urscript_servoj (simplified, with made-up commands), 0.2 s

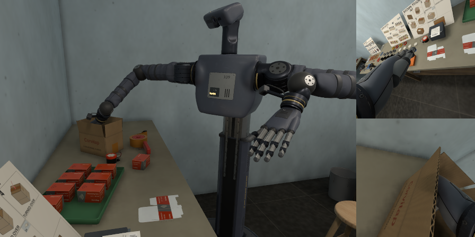R joints 92 99 -126 99 41 -61 109, 320 -667 868, 0 0 -100, 11 -99 0, 78, tips 15 1 125, 21 94 126, 4 95 125, -12 95 121, -28 93 108. L joints 47 86 -45 134 64 -61 41, 440 302 1062, 5 -1 -100, -98 21 -5, 29, tips 56 -104 74, 27 -144 97, 5 -153 102, -17 -145 97, -40 -124 84. Torso joints 750. Base. Camera 1092 430 1320, -80 -54 -25, -56 83 1
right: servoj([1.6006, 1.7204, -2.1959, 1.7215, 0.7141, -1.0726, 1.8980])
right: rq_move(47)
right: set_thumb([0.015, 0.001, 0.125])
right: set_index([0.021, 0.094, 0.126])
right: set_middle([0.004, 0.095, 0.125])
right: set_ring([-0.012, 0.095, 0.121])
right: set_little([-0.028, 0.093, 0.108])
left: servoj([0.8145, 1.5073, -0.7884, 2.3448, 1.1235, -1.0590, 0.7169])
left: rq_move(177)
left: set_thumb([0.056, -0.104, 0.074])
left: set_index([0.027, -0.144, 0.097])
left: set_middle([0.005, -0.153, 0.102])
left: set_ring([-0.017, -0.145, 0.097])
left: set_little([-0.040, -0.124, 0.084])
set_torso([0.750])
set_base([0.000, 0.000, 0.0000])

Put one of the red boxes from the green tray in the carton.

right: servoj([1.5517, 1.6796, -2.2141, 1.6931, 0.7017, -1.0274, 1.9605])
right: rq_move(87)
right: set_thumb([0.015, 0.020, 0.125])
right: set_index([0.021, 0.084, 0.127])
right: set_middle([0.004, 0.090, 0.125])
right: set_ring([-0.012, 0.091, 0.122])
left: servoj([0.8130, 1.5077, -0.7897, 2.3445, 1.1219, -1.0568, 0.7173])
left: rq_move(176)
left: set_thumb([0.055, -0.104, 0.074])
left: set_middle([0.005, -0.154, 0.101])
